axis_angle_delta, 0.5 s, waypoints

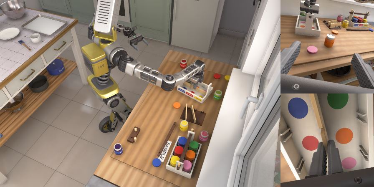R 470 -463 56, 0 0 -100, 97 26 0, 5. L 335 7 203, 3 -98 -17, -100 -4 0, 90. Base. Camera -510 -1259 1328, 36 57 -74, 82 -57 -4

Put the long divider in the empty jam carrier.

right position: 0.0 0.0 -0.5; rotation: 0.06 -0.86 -0.51 0.1; gripper: 2.0
left position: 0.0 0.0 0.0
base: 0.0 0.0 0.0
